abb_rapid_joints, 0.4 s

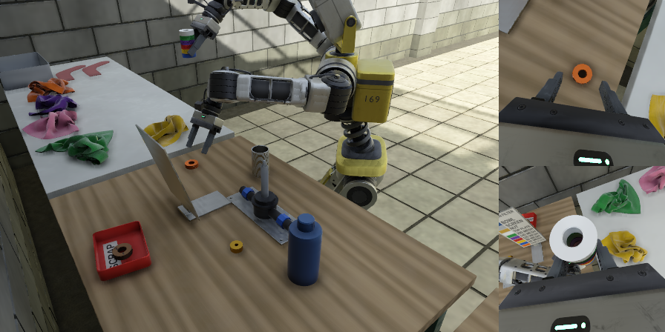R joints 129 14 -103 77 -67 53 -161, 539 72 372, 50 50 -71, 71 -70 0, 46. L joints 99 21 -115 94 72 -95 -43, 499 179 64, 26 54 -80, 90 -44 0, 69. Torso joints 394. Base. Camera 11 1211 644, 24 -83 -51, -96 -26 -3
T_ROB_R: MoveAbsJ [128.6,13.6,-102.9,76.7,-66.8,53.2,-160.5], vmax, fine, tool0;
T_ROB_R: g_MoveTo 46.4;
T_ROB_L: MoveAbsJ [99.3,21.1,-114.7,93.9,72.1,-95.0,-42.7], vmax, fine, tool0;
T_ROB_L: g_MoveTo 69.5;
Set_torso [393.9];
Set_base [0.0,0.0,0.0];

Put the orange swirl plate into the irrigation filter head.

T_ROB_R: MoveAbsJ [128.7,13.5,-102.7,76.4,-66.6,53.5,-160.7], vmax, fine, tool0;
T_ROB_R: g_MoveTo 36.4;
T_ROB_L: MoveAbsJ [100.2,20.7,-116.1,94.9,70.8,-94.1,-43.5], vmax, fine, tool0;
Set_torso [391.5];
